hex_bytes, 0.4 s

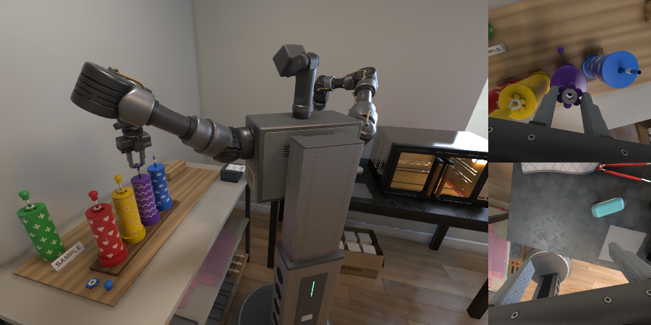R 450 418 1355, 0 100 0, 97 0 24, 110. L -425 382 807, -15 98 14, 69 0 73, 34. Base. Camera 1532, 0 43 90, 100 0 0

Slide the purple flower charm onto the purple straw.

8008008008008008000007F37FB855800800800BD4800800800
